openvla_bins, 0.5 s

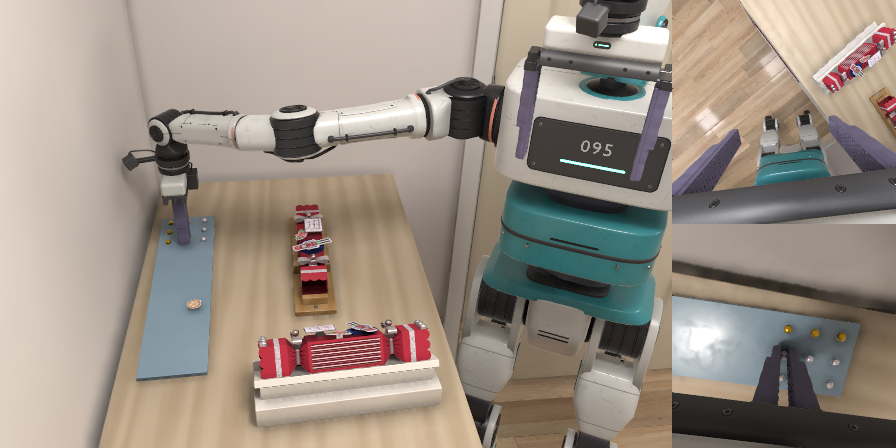R -332 25 1466, 0 84 55, -13 -55 83, 10. L 305 -84 842, 0 83 55, -91 -23 35, 128. Base. Camera 856, 0 -83 -55

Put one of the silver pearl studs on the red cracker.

162 97 79 128 129 130 0 128 128 128 128 128 128 255 128 128 128
